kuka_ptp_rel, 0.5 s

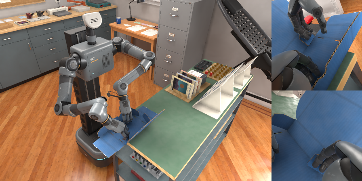R joints 19 36 -3 108 55 -83 3, 582 -252 910, -9 19 -98, 91 42 0, 44, tips 17 16 123, 26 76 125, 6 77 124, -15 78 121. L joints 78 30 -88 108 43 -66 80, 494 -135 880, -5 2 -100, -89 45 5, 39, tips 17 -21 124, 26 -78 124, 6 -73 124, -15 -71 121. Torso joints 621. Base. Camera 1150 -771 1786, -53 61 -59, 75 67 1

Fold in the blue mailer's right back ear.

R: PTP_REL {A1 1.27, A2 3.57, A3 3.86, A4 1.08, A5 -0.68, A6 -6.28, A7 8.24}
R: GRIP(45.0)
R: SET_index({index_x -0.2, index_y 0.7, index_z -1.0})
L: PTP_REL {A1 -0.04, A2 0.09, A3 0.01, A4 0.02, A5 0.01, A6 0.08, A7 -0.05}
L: GRIP(39.1)
L: SET_middle({middle_x 0.0, middle_y -1.0, middle_z 0.8})
